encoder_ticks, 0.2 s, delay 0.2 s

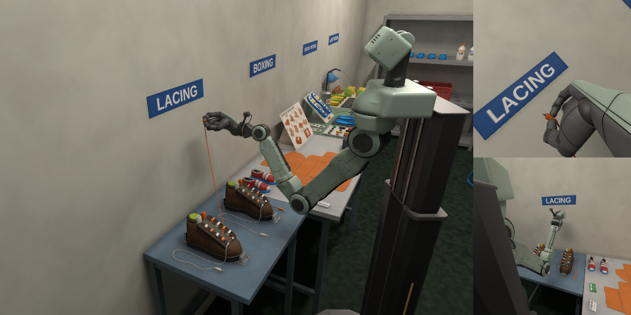R joints 39 28 116 23 -54 64, 689 -334 507, 96 27 -9, 28 -94 21, 0, tips 23 44 129, 26 68 130, 8 54 75, -14 52 67. Torso joints 654. Base. Camera 508 1066 1002, 2 -90 -43, -100 -2 -1
2490,2367,3373,2312,1439,2779,0,23,44,129,26,68,130,8,54,75,-14,52,67,654,0,0,2048

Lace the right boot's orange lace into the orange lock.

2394,2364,3460,2250,1400,2764,0,24,56,123,28,54,122,8,54,75,-14,52,67,654,0,0,2048
